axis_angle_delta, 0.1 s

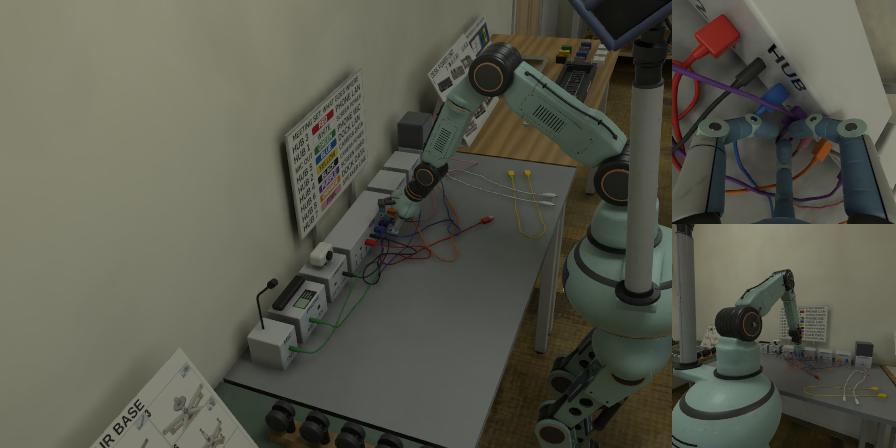R 598 -65 845, 54 -7 -84, 27 -93 25, 13, tips 0 -15 132, 12 7 132, -12 8 131. Base. Camera -65 1486 1977, 40 -73 -55, -90 -42 -9

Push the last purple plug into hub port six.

position: 0.0 0.0 -0.1; rotation: -0.60 0.47 0.64 0.1; gripper: 2.4; thumb: 0.0 -0.7 0.1; index: 0.6 0.3 0.1; middle: -0.6 0.2 0.1
base: 0.0 0.0 0.0
